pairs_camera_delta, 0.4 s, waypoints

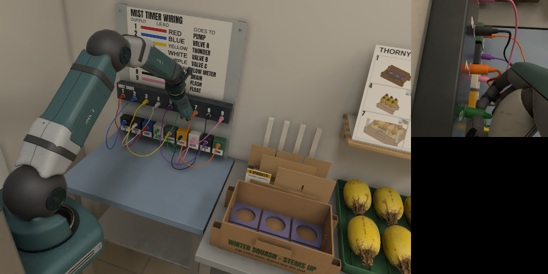R -103 -103 1246, -30 13 94, 52 85 5, 2, tips 16 34 106, 18 57 108, 7 45 63. Camera 779, 9 -85 -52

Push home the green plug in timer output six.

position x=-1 y=+2 z=-1 rotation rx=-0.3 ry=-0.4 rz=+0.0 grip=+4 thumb thumb_x=+1 thumb_y=-3 thumb_z=+1 index index_x=-1 index_y=+6 index_z=+0 middle middle_x=+0 middle_y=-2 middle_z=+8
